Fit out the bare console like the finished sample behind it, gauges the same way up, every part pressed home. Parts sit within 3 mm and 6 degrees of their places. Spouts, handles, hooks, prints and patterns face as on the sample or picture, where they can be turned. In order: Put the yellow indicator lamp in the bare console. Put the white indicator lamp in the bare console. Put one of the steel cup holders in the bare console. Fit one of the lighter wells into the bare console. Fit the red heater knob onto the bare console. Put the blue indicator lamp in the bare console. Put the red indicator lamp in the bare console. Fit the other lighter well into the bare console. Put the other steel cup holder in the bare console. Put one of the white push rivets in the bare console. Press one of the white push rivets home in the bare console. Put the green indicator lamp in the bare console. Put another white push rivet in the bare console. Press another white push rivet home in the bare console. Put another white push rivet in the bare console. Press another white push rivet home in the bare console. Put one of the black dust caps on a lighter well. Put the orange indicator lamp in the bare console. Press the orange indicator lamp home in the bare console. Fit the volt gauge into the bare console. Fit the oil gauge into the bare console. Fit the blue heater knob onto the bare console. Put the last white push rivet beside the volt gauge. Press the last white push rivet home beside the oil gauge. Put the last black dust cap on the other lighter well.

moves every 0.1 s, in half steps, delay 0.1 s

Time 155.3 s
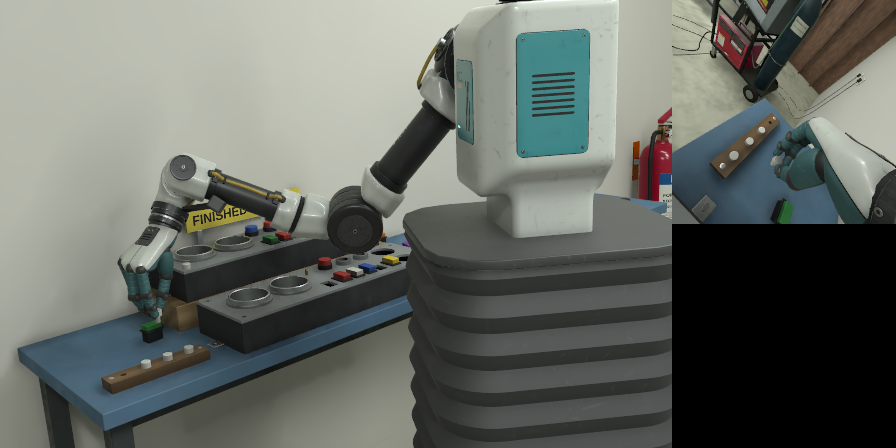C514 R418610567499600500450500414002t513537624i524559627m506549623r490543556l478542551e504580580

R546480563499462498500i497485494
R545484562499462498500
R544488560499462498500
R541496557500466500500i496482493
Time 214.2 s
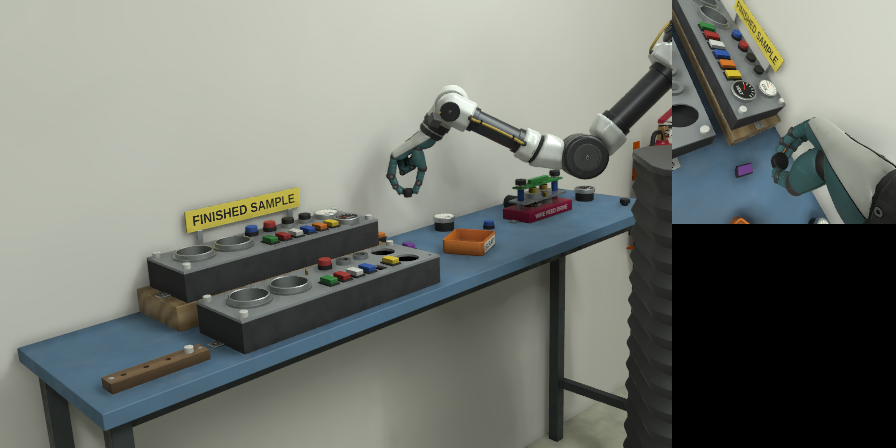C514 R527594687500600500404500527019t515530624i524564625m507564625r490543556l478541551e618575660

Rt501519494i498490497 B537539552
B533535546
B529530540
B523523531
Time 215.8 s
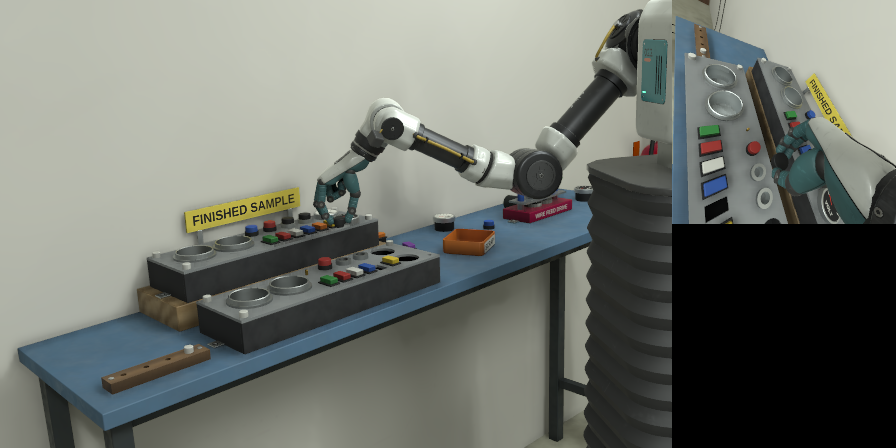C514 R495593636500600500400500507019t515530624i523564625m507564625r490543556l478541551e593575631

R502520496
R505538497
R506550498
R506550501
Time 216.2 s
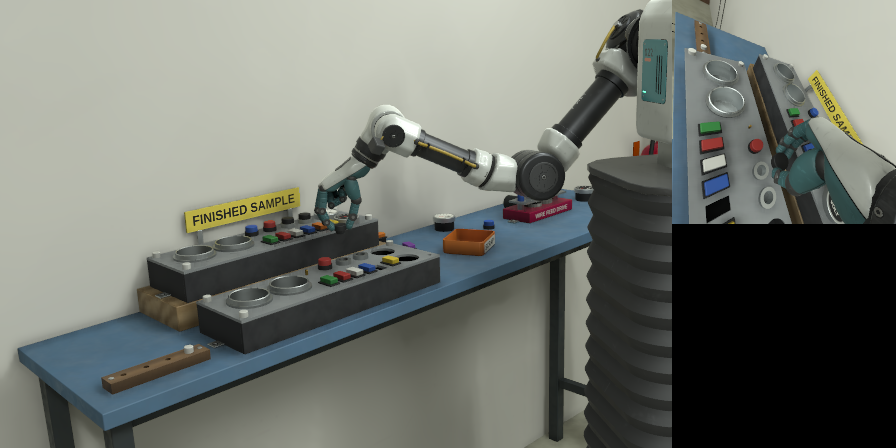C514 R496600635501600500400501507019t515530624i523564625m507564625r490543556l478541551e595578631

R506544501
R504530500
R503516498
R502504496
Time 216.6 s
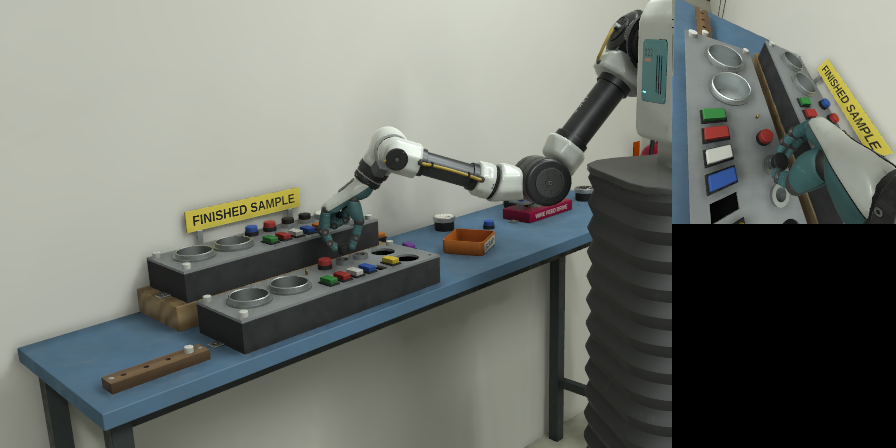C514 R496609636500600500400500507019t515530624i523564625m507564625r490543556l478541551e598580632

hold
R502496499
hold
R502496499
hold
R503498498
R501504497
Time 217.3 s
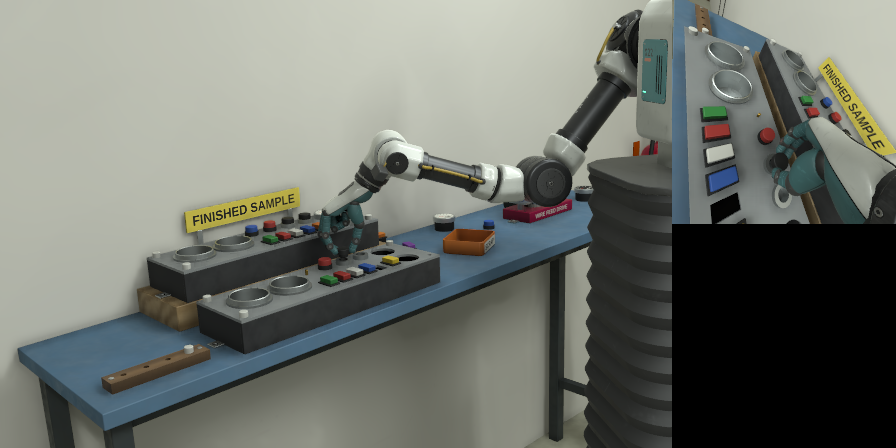C514 R496610636500600500400500507019t515530624i523564625m507564625r490543556l478541551e598580632

R501508497
R501510497
R502508499
hold
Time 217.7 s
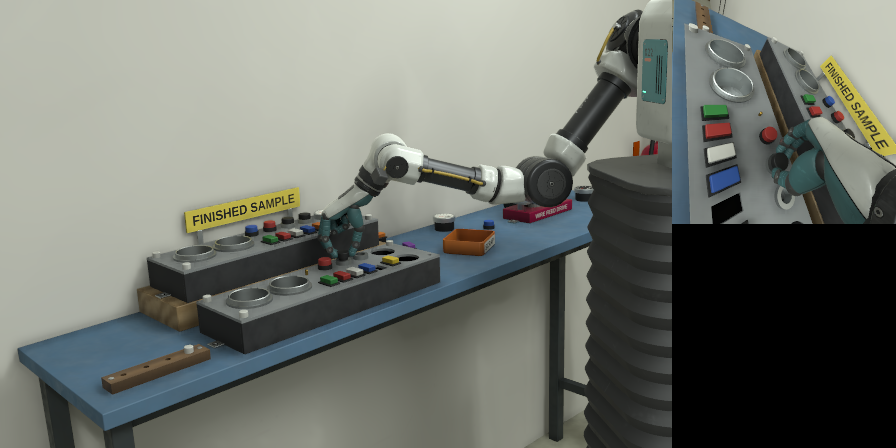C514 R496612636500600500400500507019t515530624i523564625m507564625r490543556l478541551e598580632

hold
Rt501515496i499493498m499491497
Rt500505499i500497499m500497499
Rt500499500i500501500m500501500
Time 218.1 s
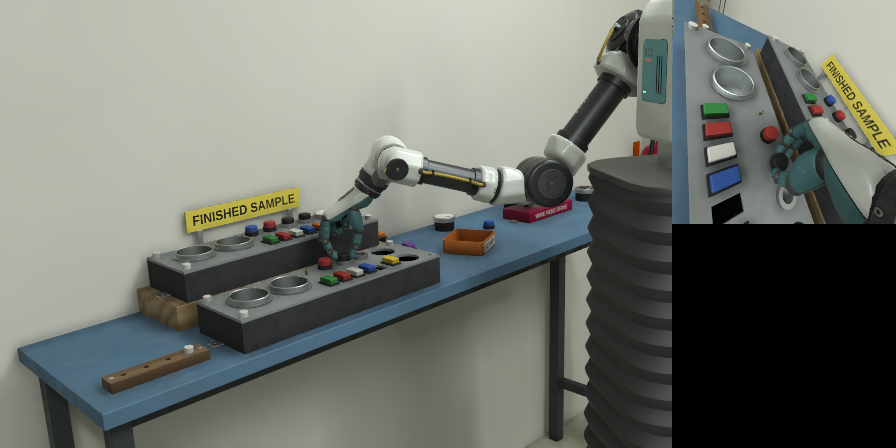C514 R496613636500600500400500507020t515529624i523564625m506564625r490543556l478541551e598580632

Rt500497500i500503500m501503500
Rt500496500i500505500m500505500
hold
Ri500502500r500499501l500499501
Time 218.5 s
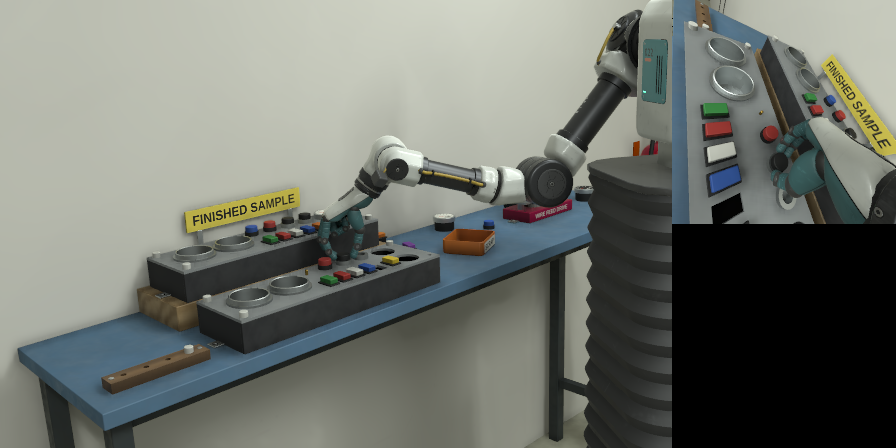C514 R496613636500600500400500507028t515525624i524568625m507568625r490543556l478541551e598580632

R503496498r500499502
R503494498m500501500r500498506l500499504
R503486498i500501501r500499504l501499504
R503476498r500497504l501499506
R512472497r500499505
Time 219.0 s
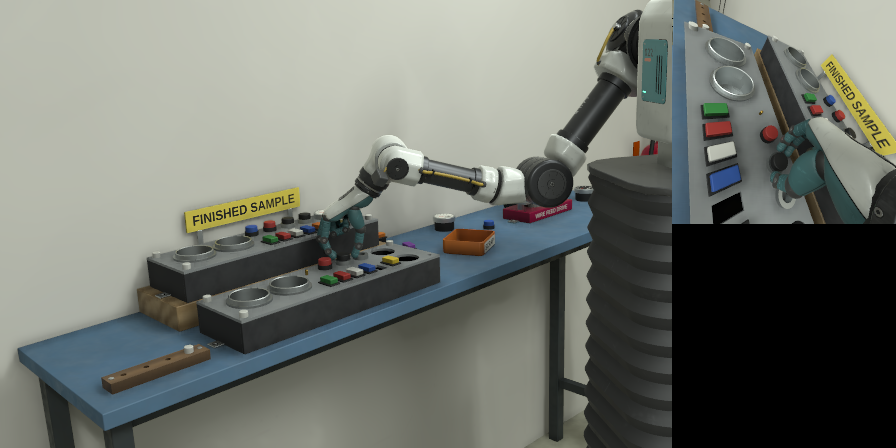C514 R496611636500600500400500508030t515524625i524569625m506570625r490541561l478540555e598580632

R521476496l500499504
R528488496l500500502
R528500496
R519508497r500500501
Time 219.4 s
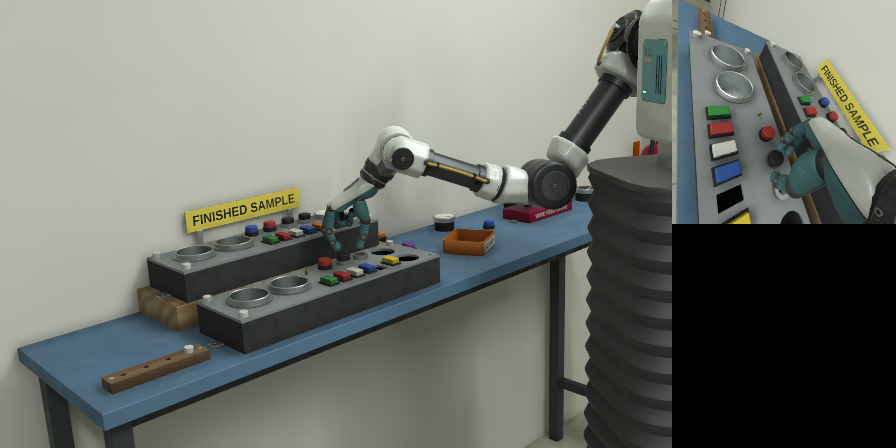C514 R501608635500600500400500508031t515524625i524570626m506570625r490540565l478539559e602582631

R509514499
R504516500
R507522500
R508526502i500501500
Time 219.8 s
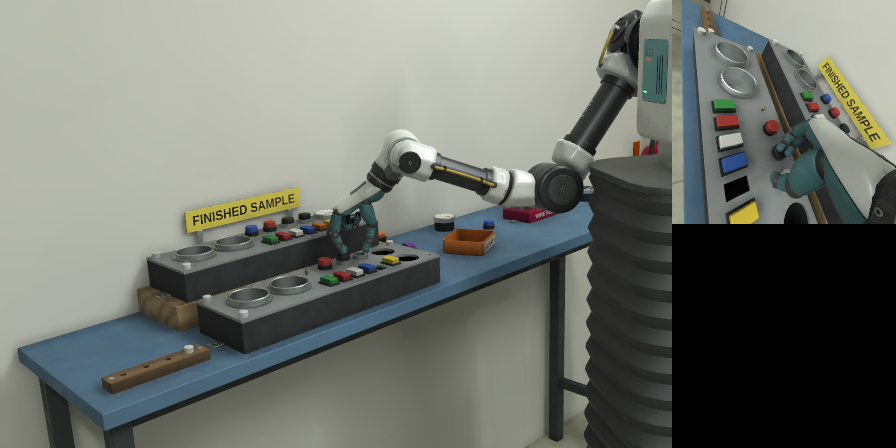C514 R502610635499600500400499507030t515524625i524569625m506569625r490540566l478539559e603583631

R510530501
R510530501
hold
hold
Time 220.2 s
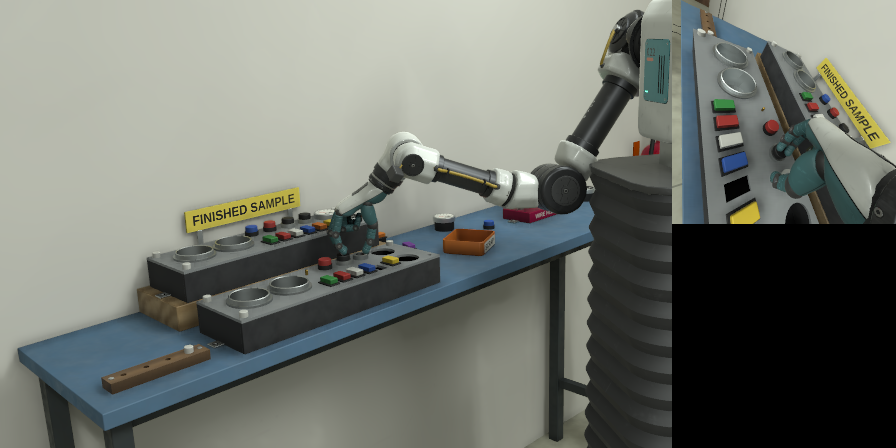C514 R502610635496600499400497507031t515524625i524570625m507570625r490540566l478539559e604584631

R504516500m500500501
R502498499
R500468504
R503438512501496497500t500495500i500505500m499504501
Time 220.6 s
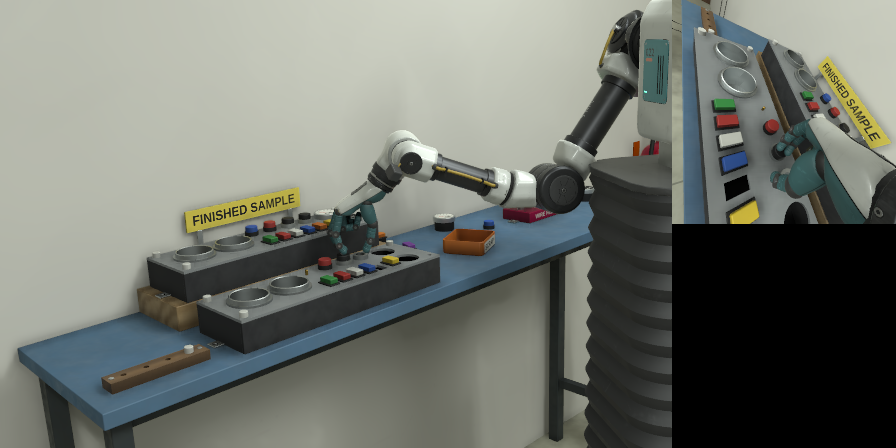C514 R502608636500600500400500507031t515524625i524570625m507570626r490540566l478539559e602583631

R507428533503490501500i500504500m500504500
R517442556504484500500
R521458580506478498500
R522474593509476499500
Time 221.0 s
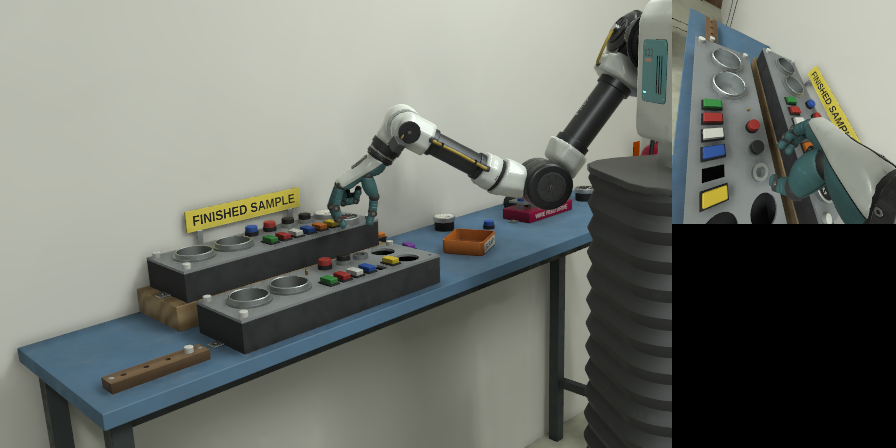C514 R505596648500600503400500496039t515520625i524574625m506574626r490540566l478539559e600582643

R523488597510474501500
R523494597511474502500
R524496599511472502500
R525498598511472502500
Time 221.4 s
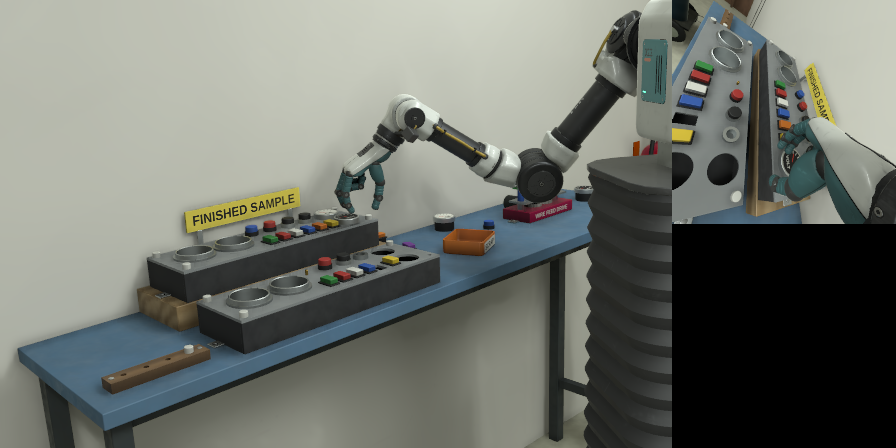C514 R509595671497599511403500475040t515519625i524574625m507574626r490540566l478539559e604582667

R526500600512474504500
R525500601510474505500
R525502601507472503500
R524506596504474502500
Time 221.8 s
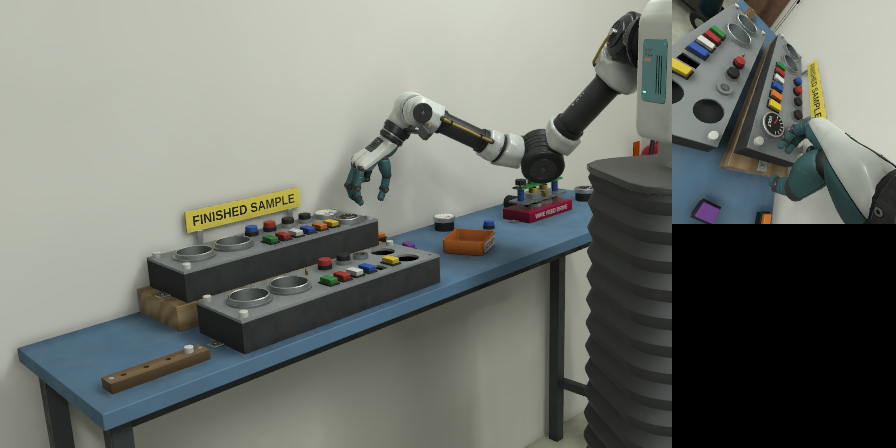C514 R514596694492598517410500456040t515519625i524574625m507574626r490540566l478539559e613574691

R523518595502476503500
R520532587501478502500
R516550573500480500500
R513564556500484500500
